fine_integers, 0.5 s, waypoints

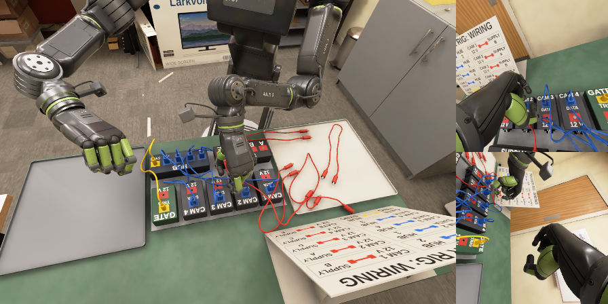R 713 -89 239, 55 31 -78, -9 95 31, 11, tips 17 29 106, 17 66 108, 6 44 74, -10 40 66, -21 39 60. L 596 106 134, 18 -15 -97, -64 -77 0, 13, tips 17 -27 106, 18 -67 107, 6 -43 74, -10 -40 66, -21 -39 59. Base. Camera 834 170 625, -55 -14 -82, -32 95 5
71347,-8910,23920,32,25119,4330,1118,1729,2853,10621,1737,6587,10773,606,4354,7371,-990,4011,6582,-2107,3938,5968,59614,10590,13404,28639,-10340,3375,1259,1734,-2735,10631,1754,-6680,10747,607,-4308,7404,-1002,-4002,6620,-2103,-3942,5935,0,0,0

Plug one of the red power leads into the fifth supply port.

71361,-8865,23927,34,25121,4338,1132,1724,2870,10620,1731,6581,10756,574,4391,7325,-995,4012,6575,-2079,3939,5985,58091,10723,12740,24429,-18017,2020,1275,1728,-2720,10635,1715,-6703,10721,572,-4325,7400,-1006,-3984,6619,-2138,-3881,5863,8,-29,-2
